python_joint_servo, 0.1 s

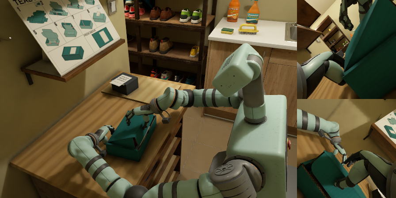R joints 82 23 -41 117 70 -128 103, 524 47 123, 31 10 -94, 90 30 33, 52, tips 13 3 104, 17 68 105, 3 67 105. L joints 70 30 -13 59 131 -99 -26, 633 82 37, -9 -51 -85, -14 85 -50, 30, tips 13 -18 104, 16 -61 105, 4 -61 105. Torso joints 145. Base. Camera 118 688 767, 39 -73 -56, -90 -44 -4
right.servo_j([1.429, 0.405, -0.724, 2.036, 1.219, -2.230, 1.798])
right.gripper.move(0.052)
right.move_thumb(0.013, 0.003, 0.104)
right.move_index(0.017, 0.068, 0.105)
right.move_middle(0.003, 0.067, 0.105)
left.servo_j([1.224, 0.517, -0.233, 1.033, 2.280, -1.733, -0.462])
left.gripper.move(0.030)
left.move_thumb(0.013, -0.018, 0.104)
left.move_index(0.016, -0.061, 0.105)
left.move_middle(0.004, -0.061, 0.105)
torso.move(0.145)
base.move(0.000, 0.000, 0.000)

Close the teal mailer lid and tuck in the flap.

right.servo_j([1.365, 0.420, -0.775, 2.062, 1.036, -2.105, 1.738])
right.gripper.move(0.040)
right.move_thumb(0.012, 0.014, 0.105)
left.servo_j([1.223, 0.517, -0.234, 1.034, 2.282, -1.734, -0.462])
left.move_index(0.018, -0.061, 0.106)
left.move_middle(0.004, -0.060, 0.105)
